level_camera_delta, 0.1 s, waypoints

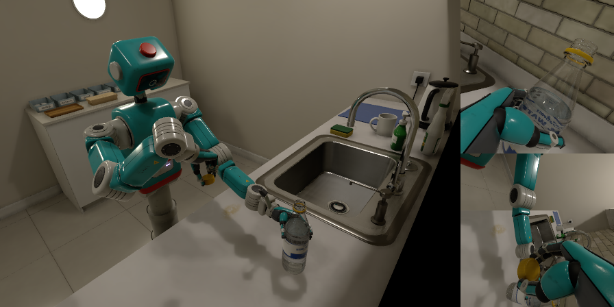R -73 356 524, 17 98 -6, 50 -3 86, 26, tips 10 11 82, 16 47 83, 4 47 83, -7 28 37, -14 27 34. L 135 501 475, 6 14 -99, -100 0 -6, 55, tips 10 1 83, 14 -65 83, 3 -64 83, -8 -65 81, -18 -65 70. Camera 617, -3 49 87, 100 6 0

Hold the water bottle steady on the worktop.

R500500500500501500485t500509499i499496499m500496499r500500501l501499500 L500500500500500500485t502454490i499529499m500511499r500508500l500501500
